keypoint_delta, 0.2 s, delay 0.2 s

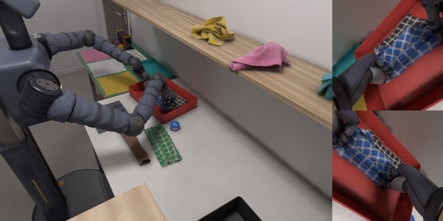R 6 753 993, -11 99 -11, 70 16 70, 0, tips 14 45 125, 21 55 127, 3 53 127, -13 47 121, -28 49 109. L -104 762 1145, -15 98 -9, -84 -18 -51, 0, tips 16 -40 125, 23 -51 126, 7 -51 127, -13 -47 122, -28 -50 109. Base. Camera 1588, 1 62 78, 100 -1 0

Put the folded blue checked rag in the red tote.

R500500500498499497504501503t506539480i498476489m502486493r500500500l500500500 L500501500479496488520505513t499514499i497483498m496483497r500482500l500484500 B500500500
